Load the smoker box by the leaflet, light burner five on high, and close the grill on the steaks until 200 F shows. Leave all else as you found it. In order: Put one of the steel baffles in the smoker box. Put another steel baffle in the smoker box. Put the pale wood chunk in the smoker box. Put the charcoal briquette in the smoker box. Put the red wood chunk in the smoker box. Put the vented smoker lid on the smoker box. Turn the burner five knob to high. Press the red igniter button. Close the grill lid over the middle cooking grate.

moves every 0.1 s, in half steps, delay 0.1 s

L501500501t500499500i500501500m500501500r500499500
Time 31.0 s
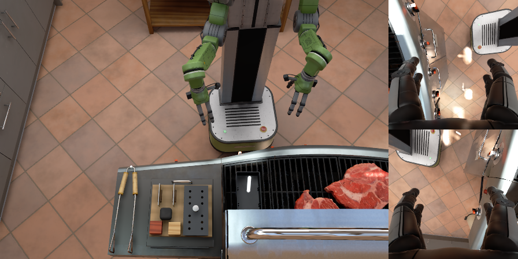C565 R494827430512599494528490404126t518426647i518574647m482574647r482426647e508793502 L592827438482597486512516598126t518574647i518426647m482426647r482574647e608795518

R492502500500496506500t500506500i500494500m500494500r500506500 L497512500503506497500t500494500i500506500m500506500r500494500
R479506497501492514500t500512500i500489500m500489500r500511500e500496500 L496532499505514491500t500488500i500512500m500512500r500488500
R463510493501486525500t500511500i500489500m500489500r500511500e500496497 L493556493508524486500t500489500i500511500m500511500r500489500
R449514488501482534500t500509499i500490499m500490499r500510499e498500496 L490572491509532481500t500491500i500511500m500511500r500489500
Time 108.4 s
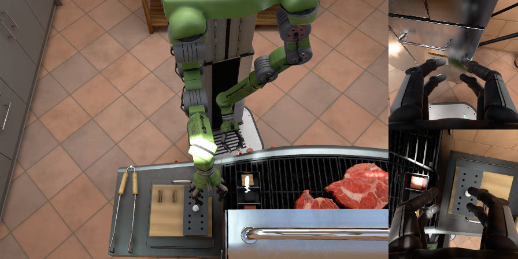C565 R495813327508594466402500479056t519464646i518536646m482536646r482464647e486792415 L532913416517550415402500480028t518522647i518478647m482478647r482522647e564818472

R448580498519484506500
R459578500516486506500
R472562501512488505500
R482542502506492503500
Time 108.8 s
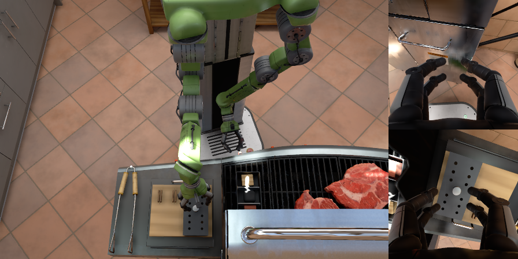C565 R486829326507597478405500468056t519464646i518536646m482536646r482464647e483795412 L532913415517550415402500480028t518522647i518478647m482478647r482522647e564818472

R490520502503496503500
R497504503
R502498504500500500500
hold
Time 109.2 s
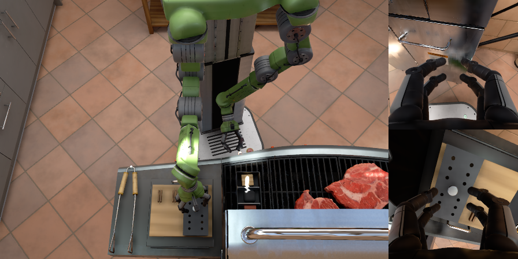C565 R484832326507598480406500466056t519464646i518536646m482536646r482464647e482796412 L532913415517550415402500480028t518522647i518478647m482478647r482522647e564818472

hold
hold
hold
R501498501
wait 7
R500512506t500505500i500495500m500495500r500506500
R499524510t500511500i500489500m500489500r500511500
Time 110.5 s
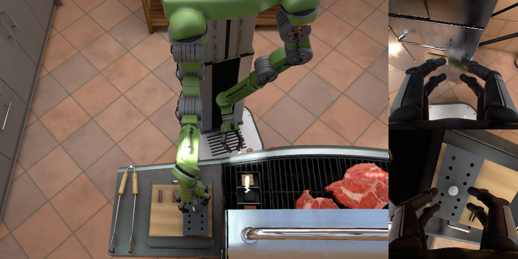C565 R484832327507598480406500466054t519465646i518535646m482535646r482465647e482796412 L532913415517550415402500480028t518522647i518478647m482478647r482522647e564818472

R499534510500502500500t500503500i500495500m500495500r500505500
R499534507t500508498i500487497m500487497r500513497
R500530503t500504500i500497500m500497500r500504500
R500522503t500504499i500496499m500495499r500505499
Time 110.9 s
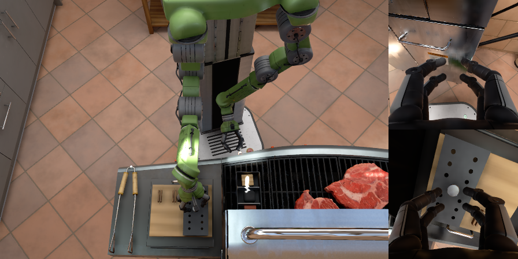C565 R484839328507598480405500467033t519475646i518523645m482523645r482477645e482800414 L532913415517550415402500480028t518522647i518478647m482478647r482522647e564818472

Rt500509498i500488497m500487497r500513497
Rt500500501i500499500m500499500r500501500
Rt500505500i500493499m500493499r500507499
R503498503t500496502i500507503m500508503r500492503
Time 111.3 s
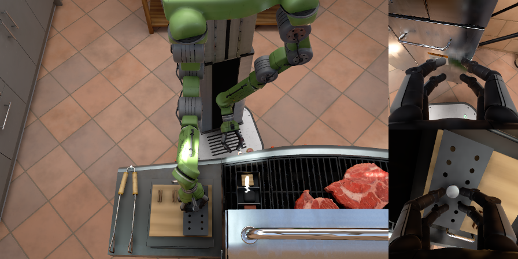C565 R484841328507598480406500467025t519478646i518519645m482518645r482482645e482800414 L532913415517550415402500480028t518522647i518478647m482478647r482522647e564818472

Rt500497501i500506502m500506502r500493502
Ri500507502
Ri500502500
R501498501r500499500
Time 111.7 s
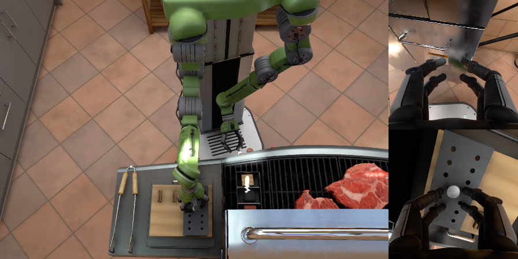C565 R484841328507598480406500467034t519476647i518525647m482524647r482476647e482800414 L532913415517550415402500480028t518522647i518478647m482478647r482522647e564818472

Ri500499500m500501500
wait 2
Rt500506500i500494500m500494500r500506500
Rt500512500i500489500m500488500r500511500
Rt500512500i500487500m500488500r500512500
Rt500502498i500495498m500496498r500504498
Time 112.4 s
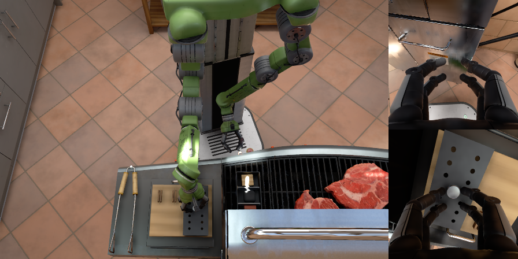C565 R484841328507598480406500467021t519482647i518520648m482517647r482483647e482800414 L532913415517550415402500480028t518522647i518478647m482478647r482522647e564818472

Rt500510494i500483492m500489494r500512494
Rt500518490i500472485m500479488r500521488
Rt500522490i500469484m500477487r500524487
Rt500523490i500468484m500482490
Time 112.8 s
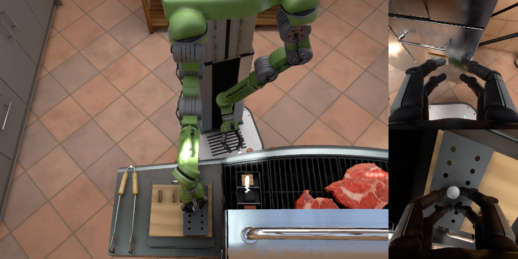C565 R484841327507598480406500467019t519483646i518518646m482505641r482495641e482800414 L532913415517550415402500480028t518522647i518478647m482478647r482522647e564818472

hold
hold
R502488504
R500476503
R501456501
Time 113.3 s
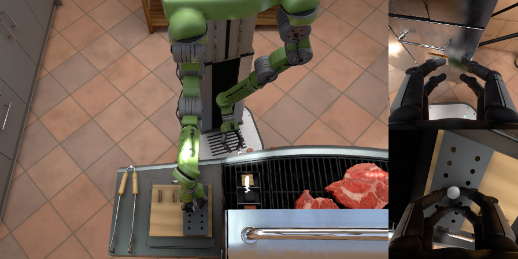C565 R484840328507598480406500467019t519484646i518518646m482505641r482495641e482800414 L532913415517550415402500480028t518522647i518478647m482478647r482522647e564818472

R500436503
R504414504496500502500e501468493
R507398507489500500500e503472500
R516390509482500499500
